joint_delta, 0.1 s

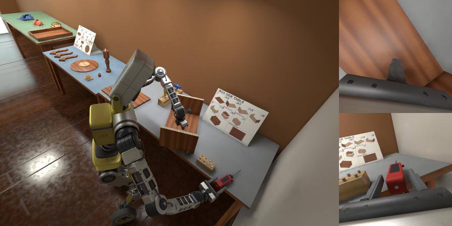R joints 24 57 -58 71 -119 -36 4, 563 -381 772, 97 25 1, 25 -97 0, 64. L joints 105 16 -127 98 -98 56 94, 482 74 810, 29 5 -96, 16 -99 0, 0. Torso joints 347. Base. Camera 17 -752 1780, 28 69 -66, 95 -30 9

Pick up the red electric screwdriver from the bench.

R554452475429465510536495 L500500500499501500499500 B500500500
